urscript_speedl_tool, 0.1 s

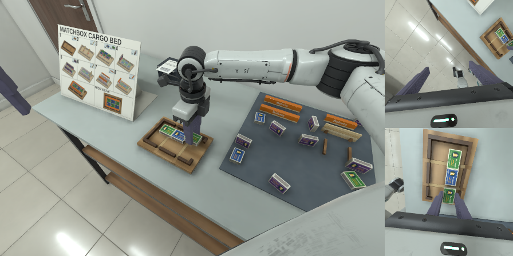R 2 459 376, 1 100 0, 51 0 86, 36. L -379 218 223, 0 100 0, 93 0 38, 128. Base. Head -22 48. Camera 524, 0 74 67, 100 0 0

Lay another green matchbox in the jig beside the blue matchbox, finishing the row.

speedl(in_tool([0.000, 0.000, 0.008, 0.02, 0.01, 0.01]), a=5) # right
rq_move(187) # right
speedl(in_tool([0.000, 0.000, 0.000, 0.00, 0.00, 0.00]), a=5) # left
rq_move(0) # left
set_base([0.000, 0.000, 0.00])
set_head([0.00, 0.00])
